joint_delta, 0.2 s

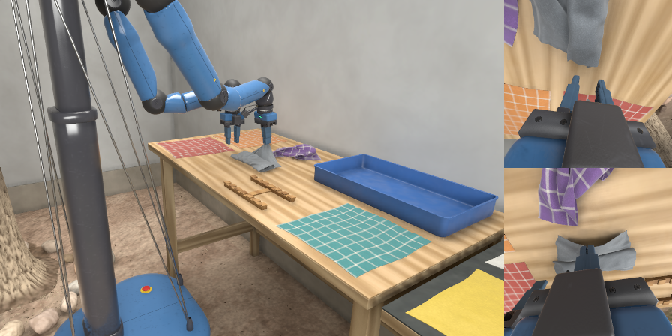R joints -25 32 64 -3 -90 24, 599 13 89, 11 0 -99, 1 -100 0, 2. L joints -10 13 91 0 -104 -80, 508 143 71, -1 0 -100, -100 0 1, 32. Torso joints 735. Base. Camera -263 -1201 478, 52 79 -32, 84 -54 1

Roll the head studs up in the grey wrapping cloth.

R498494524496492501498 B500500500
